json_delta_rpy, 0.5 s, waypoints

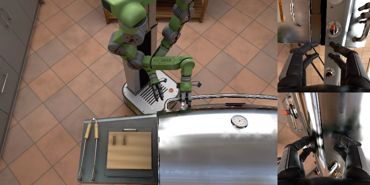R 454 -170 948, 50 -50 -71, 50 -50 71, 46, tips 18 -34 147, 18 28 146, -18 34 147, -18 -33 147. L 265 -182 765, 86 -51 0, 1 0 100, 28, tips 19 22 146, 18 -22 147, -18 -22 146, -18 21 147. Base. Camera 704 -722 2318, -33 27 -90, 70 71 -4

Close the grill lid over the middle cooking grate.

{"right": {"position": {"x": -6.6, "y": 7.4, "z": 6.8}, "rotation": {"roll": 0.0, "pitch": 0.0, "yaw": -0.1}, "grip": 0.48, "thumb": {"thumb_x": 0.0, "thumb_y": -0.1, "thumb_z": -0.1}, "index": {"index_x": 0.0, "index_y": 15.0, "index_z": 0.9}, "middle": {"middle_x": 0.0, "middle_y": 0.4, "middle_z": -0.1}, "ring": {"ring_x": 0.0, "ring_y": -0.9, "ring_z": -0.1}}, "left": {"position": {"x": 0.2, "y": -0.2, "z": -0.2}, "thumb": {"thumb_x": 0.0, "thumb_y": 0.8, "thumb_z": -0.2}, "index": {"index_x": 0.0, "index_y": 0.4, "index_z": 0.1}, "middle": {"middle_x": 0.0, "middle_y": 0.4, "middle_z": -0.1}, "ring": {"ring_x": 0.0, "ring_y": -0.5, "ring_z": -0.6}}, "base": {"forward": 0.0, "left": -0.1, "turn_left": 0.0}}
